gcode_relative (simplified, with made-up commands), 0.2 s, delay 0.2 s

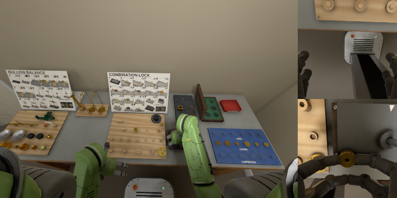R 337 -152 72, 0 0 -100, 5 -100 0, 19, tips 18 -17 130, 18 18 130, -18 6 129, -18 -6 130. L 188 187 121, 0 0 -100, 0 -100 0, 126, tips 18 74 147, 18 -74 147, -18 -74 147, -18 74 147. Base. Camera 105 2 794, 61 1 -79, 2 -100 0

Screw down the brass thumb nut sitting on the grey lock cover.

T1 G91 G1 X5.6 Y5.6 Z0.1 A-0.1 B-0.1 C-25.6 S4.3
